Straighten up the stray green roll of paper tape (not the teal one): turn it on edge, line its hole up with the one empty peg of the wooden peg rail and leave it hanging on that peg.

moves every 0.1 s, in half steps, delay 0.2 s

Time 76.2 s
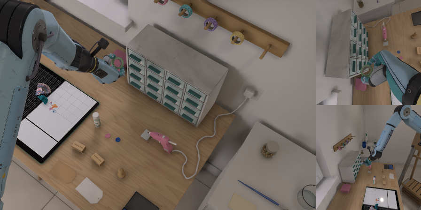C559 R476720425527553580555560442025t516518624i515570625m506545563r490543556l478541551e441599347

R587442458515544526500t501509499i501491498
R588444458517544525500t500505499i500495499
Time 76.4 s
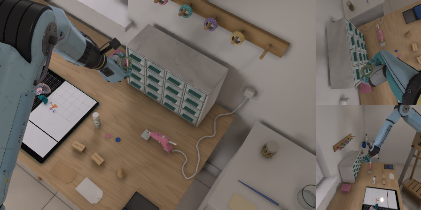C559 R484715421534553578541566437025t516518624i515571625m506545563r490543556l478541551e447595342

R590444457517544525500m500500501r500500501l500500501
R591444458519544524500m500500502
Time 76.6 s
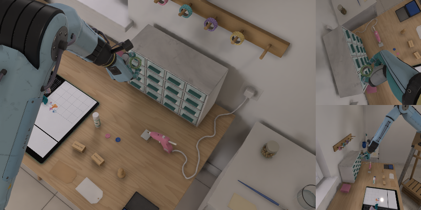C559 R493710417540552575526572436025t516518624i515570625m506545563r490543556l478541551e453591337

R593446457518544522500
R593446457520544521500
